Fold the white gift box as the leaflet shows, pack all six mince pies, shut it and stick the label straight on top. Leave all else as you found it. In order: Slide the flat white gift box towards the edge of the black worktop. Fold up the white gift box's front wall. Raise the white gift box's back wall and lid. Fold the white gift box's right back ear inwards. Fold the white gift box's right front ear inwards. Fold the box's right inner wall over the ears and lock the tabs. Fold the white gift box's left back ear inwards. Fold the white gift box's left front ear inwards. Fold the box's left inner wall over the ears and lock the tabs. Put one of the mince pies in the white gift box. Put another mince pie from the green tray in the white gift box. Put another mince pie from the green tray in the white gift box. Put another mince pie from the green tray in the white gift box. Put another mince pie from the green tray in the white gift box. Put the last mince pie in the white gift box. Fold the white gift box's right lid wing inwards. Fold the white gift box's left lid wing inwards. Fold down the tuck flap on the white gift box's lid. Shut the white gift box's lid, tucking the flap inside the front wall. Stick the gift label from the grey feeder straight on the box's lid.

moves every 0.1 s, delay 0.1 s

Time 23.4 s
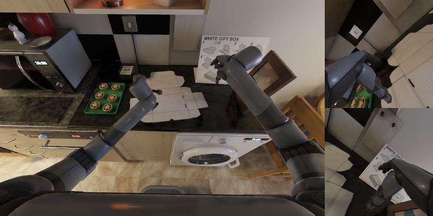C553 R569602388501597526502474597096t517487622i529606623m506607625r482607621e601593273 L469621380482593532512534407096t517513622i529394623m506393625r482393621e428611273 E501552

R461537503505494493500e469526496
R466528501504495494500e475519496
R474519500503496496500e481513497
R483511499502497498500
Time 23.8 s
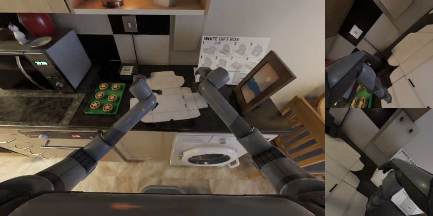C552 R552619390508594533491468594096t517487622i529606623m506607625r482607621e588604272 L469621380482593532512534407096t517513622i529394623m506393625r482393621e428611273 E501552

hold
R499501499
hold
R500500500
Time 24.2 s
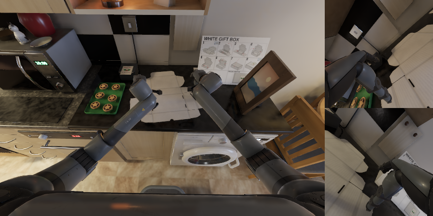C552 R548621390509593535488466593096t517487622i529606623m506607625r482607621e585606272 L469621380482593532512534407096t517513622i529394623m506393625r482393621e428611273 E501552

hold
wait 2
R499499500
hold
hold
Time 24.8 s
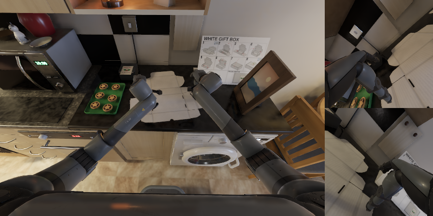C552 R548621390509593535488466593096t517487622i529606623m506607625r482607621e585606272 L469621380482593532512534407096t517513622i529394623m506393625r482393621e428611273 E501552

R500500500
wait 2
Lr500505501
Lr502527499
Lr505559478
Lr504558453
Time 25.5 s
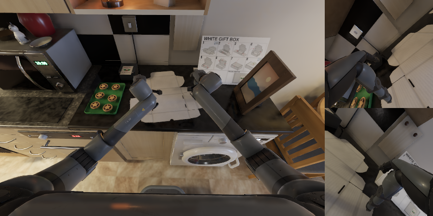C552 R548621390509593535488466593096t517487622i529606623m506607625r482607621e585606272 L469621380482593532512534407096t517513622i529394623m506393625r484413621e428611273 E501552

Lr502534450
hold
Lr500500490
Lr500500496
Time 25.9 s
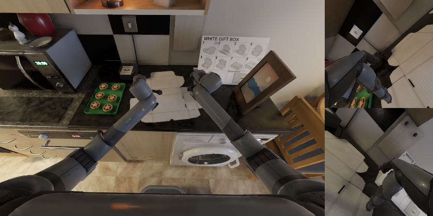C552 R548621390509593535488466593096t517487622i529606623m506607625r482607621e585606272 L469621380482593532512534407096t517513622i529394623m506393625r487460569e428611273 E501552

hold
Rr500495501
Rr502473499
Rr505441478
Rr504442453
Rr502467449
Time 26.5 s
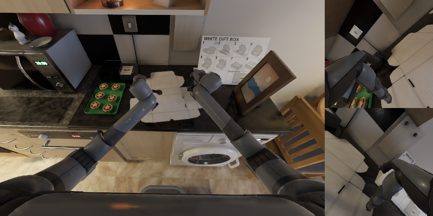C552 R548621390509593535488466593096t517487622i529606623m506607625r485574618e585606272 L469621380482593532512534407096t517513622i529394623m506393625r487460567e428611273 E501552

hold
Rr500499491
Rr500500497
R500501501501500499500t500504501i500496501m500496500 L499501501t500496501i500504501m500504500
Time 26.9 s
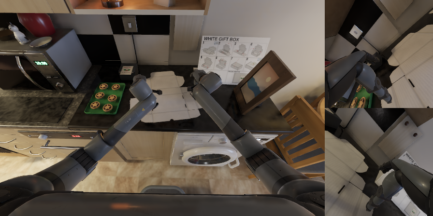C552 R548621390509593535488466593096t517487622i529606623m506607625r487540568e585606272 L469621380482593532512534407096t517513622i529394623m506393625r487460567e428611273 E501552

R501503504502500499500t500510502i499491501m500490500 L497503503501500501500t500490502i499509501m500510500
R501505506502500500500t500510501i499489501m500488500 L495505505502500501500t500490501i499511501m500512500
R501506507503500500500t500512501i499488500m500488500 L495506506503500501500t500488501i499512500m500512500
R502506507503501499500t500512500i499488500m500488500 L495506507503499501500t500488500i499512500m500512500
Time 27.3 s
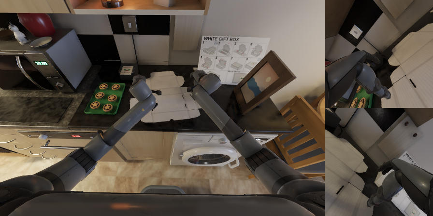C552 R548623392510592537488464593085t517496624i528597625m506598625r487540567e584606272 L468623381481593533511535407085t517504624i528403625m506402625r487460567e427611273 E501552

R502506507502501499500t500511500i499489500m500488500 L496506506502499501500t500489500i499511500m500512500
R502506507502500499500t500511500i499488500m500488500 L496505506502500501500t500489500i499512500m500512500
R502506507503500499500t500503500i500498500m500496500 L495506506503500501500t500493500i499506500m500507500
R501506507503500500500t500511499i500496499m500496499r500500499 L495506506503499501500t500493500m500502500
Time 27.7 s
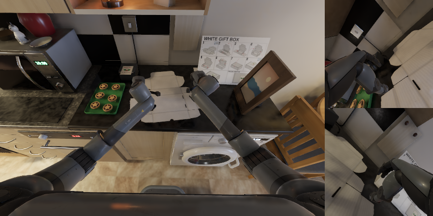C552 R549625395511591540488461591057t517509624i527582625m506583625r487540567e582607272 L466625384479591536512539409056t517491624i527418625m506417625r487460567e427611273 E501552

R501506506503501500500t500501500i500496500m500497500r500499500 L495506506502499501500t500501500i500501500m500501500
R502506506503501499500t500503500m500495500r500500501 L496505506502500501500t500497500i500503500m500504500
R502506507503500499500t500504500m500498500r500500501 L495506506503500501500i500502500m500502500
R502506508503500500500t501518497i499493499m500493498r500500498 L495506506503500501500t501484498i499508499m500507499r500499498
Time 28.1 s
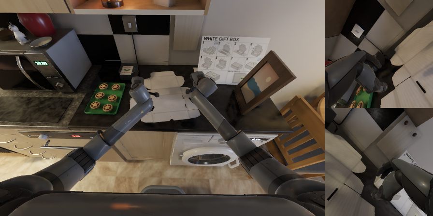C552 R549628398512589544489457590046t517515624i526577625m506578624r487540567e580608273 L464628387477589539512542410049t517487624i526422625m506421625r487460567e426611273 E501552

R502506507502501500500t500502500i500499500m500499500r500500499 L495506506502500501500t500498500i500501500m500501500r500499500
R502506507502501499500i500501500 L495505506502499501500t499501500r500500501
R502506507503500499500r500500501 L495505506502499501500
R501506506503500500500 L495506506503500501500
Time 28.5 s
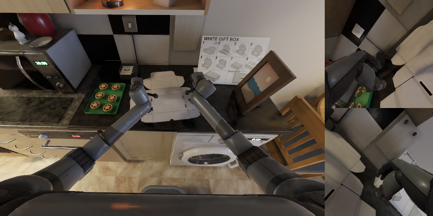C552 R550631401513587547489454588037t517521623i526574625m506575624r487540566e578608274 L461630390476587542512546412039t517480624i526425625m506424624r487460566e426611273 E501552

R501505506503501500500 L495506506503500502500t500501500
R501506507503501499500 L495506506
R501508506502500499500 L496507505502500501500
R501509504 L497509504
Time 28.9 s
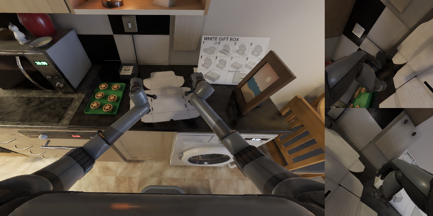C552 R551633405514585550489451586041t517518624i526576625m506576624r487540567e575608275 L459633393474585545511549413042t517482624i526424625m506424625r487460567e426610274 E501552

R501511502501500500500 L499512502
R501512501 L500512501
R500511500 L500510501
R500507501 L500506501
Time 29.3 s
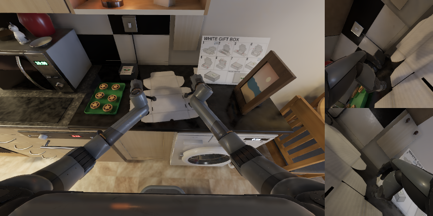C552 R551638406515584551489450586041t517518624i526576625m506576624r487540567e573609275 L458638394473585546511550414042t517482624i526424625m506424625r487460567e426610274 E501552

hold
R500502500 L500502500500499500500
hold
Rt500498500
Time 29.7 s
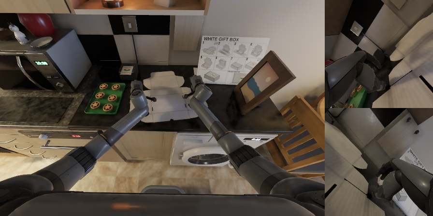C552 R551639406515584552489450586040t517519623i526576625m506576624r487540567e572609275 L458639394473585546511550414041t516481623i526424625m506424625r487460567e427611275 E501552

L500502500t501502500
L500503501
hold
Rt500497500 Lt501503501
L500503501
Rt500496501 Lt501504501
L500504500
Rt501496501
Lt502505501
hold
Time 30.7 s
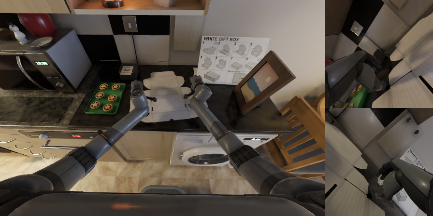C552 R551639406515584552489450586041t517519623i526576625m506576624r487540567e572609276 L458639395473585546511550414040t517481623i526424625m506424625r487460567e427611275 E501552

hold
Rt501495500 Lt502506500
R500503501
Lt502507500
L500504501
Lt502507501
R500504501t501495501 Lt502507501
Rt501494501
Lt502508501
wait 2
R498504496 L504504497
R495504490 L508504493t502509501
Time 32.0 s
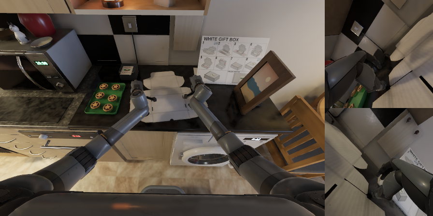C552 R551639406515584552489450586041t517519624i526576625m506576624r487540567e572609276 L458639395473584546511550414041t517481624i526424625m506424625r487460567e427611275 E501552

R494504483500501500500t501493500 L508504488500501500500
R495504478500502500500t501492500 L505504485500502500500t502509500
R496504472500504500500 L500505483500504500500t502509500
R496504468499505500500 L497505482499505500500t501510500
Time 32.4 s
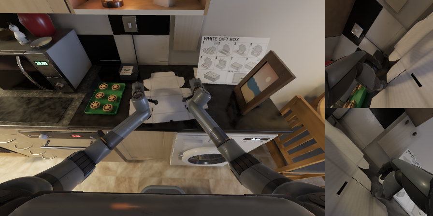C552 R549639400515584552490449586039t517520623i526576625m506576624r487540567e572612270 L461639390473584547510551414041t518481624i526424625m506424625r487460567e426612271 E501552

R496504466499505500500t501491501 L495504481499505500500
R497504466500505500500t501490501e500511470 L495504480500504500500
R497504466500505500500 L495505481500504500500t499510501
R498505467499505500500 L496505482499505500500
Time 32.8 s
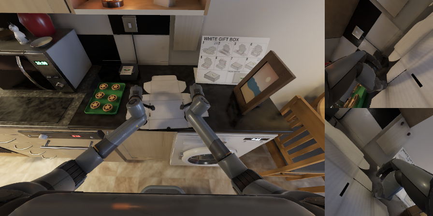C552 R547639384519584550497449586040t517519623i526576625m506576624r487540567e572618257 L460639381477584549503551414041t519482623i526424625m506424625r487460567e421614264 E501552

R498505473499504500500 L496505485499504500500t498510500
R498505481500503499500t501490500 L496505489500503500500
R499505490t501490500 L497505494
R500505497499501500500t500489500 Lt498510500
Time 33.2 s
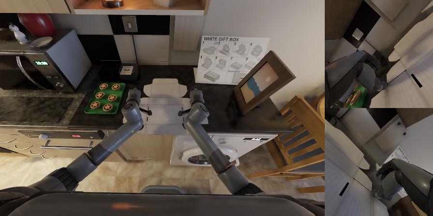C552 R546639373522584549501449586040t517520623i526576625m506576624r487540567e571620248 L459639376480584550498551414042t518482623i526424625m506424625r487460567e416614258 E501552

hold
Rt500488501 Lt498510501
R501502500t500495501i500497500m500498500 L499502499t499504501i500503500m500503500
R499492502497500502500t500502501i500495500m500495500 L502490494501500500500t500498501i500504500m500504500e495498498
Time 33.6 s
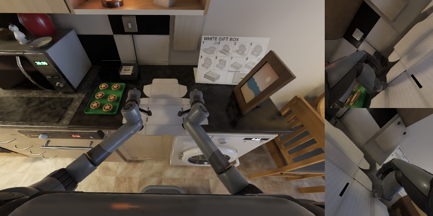C552 R546639373522585549502450586040t517519623i526576625m506576624r487540567e570620247 L459638375481584550498551414042t517483623i526424625m506424625r487460567e415614257 E501552

R497482504494500505500t500503500 L507479486503501499500t500497500i500502500m500501500
R493482505491500509500t500505500i500495500m500495500 L514481471506502498500t501485498i500506499m500505499r500500498
R491491502487500512500t500505500i500495500m500496500 L521492456508502497500t502477495i499510498m500510497r500500497
R490496501486500513500t500505500i500495500m500495500 L524499449509503496500t500499500i500501500m500501500r500500501e497505460
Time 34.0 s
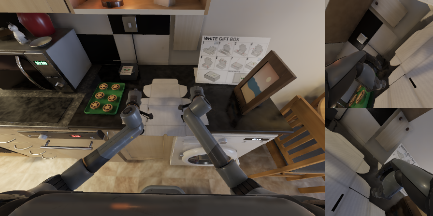C553 R544634374513591539506460592032t517522624i526569625m506570624r487540567e570620250 L463632366483582555498556417029t517475623i526430624m506429624r487460566e413614252 E501552

R490498502486500513500t500505500i500495500m500495500 L524500449509503496500t499508501i500496501r500500502e496502461
R490499503486500513500t500505500i500495500m500495500 L524501450509503497500e497500463
R490499503486500513500t500505500i500495500m500495500e497493521 L524501451509503497500e497498466
R490499503486500513500t500505500i500495500m500495500e506490523 L524501450509503496500e496496469
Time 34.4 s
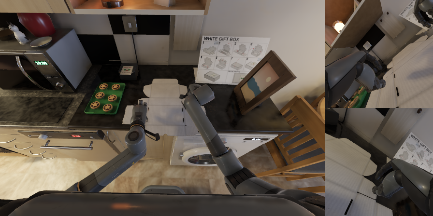C552 R539634374494598518512483598019t517528624i525563625m506564624r487540567e567618259 L474632344490574567497567426032t516477623i526429625m506429624r487460567e412616235 E501552

R491498503486500513500t499505500i500495500m500495500e506490522 L524501449509503496500e496495473
R491499502486500513500t499505500i500495500m500495500e498491520 L524501450509503496500e496494478
R490500502486500513500t500505500i499495500m500495500 L523502452509503496500
R490500503486500513500t500506500i499494500m500495500e496491519 L520505457511503497500
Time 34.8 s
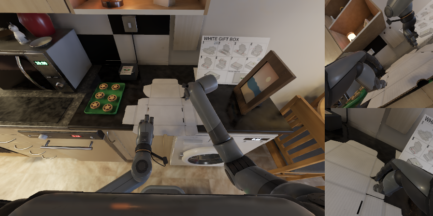C552 R534633374475597497513507599007t517534624i524557625m506558625r487540567e568614268 L484631323497564576499576435033t516478623i526428625m506428624r487460567e410614223 E501552

R490500503486500513500t500506500m500495500e504488520 L516509464512502498500
R491501503486500512500t500506500i500496500m500496500e503488519 L512513475514501498500
R492501503486500513500t500504499i500497499m500498499 L508517484516501499500
R491501502486500513500t502514495i499492497m500493497r500500498 L503520492518501500500
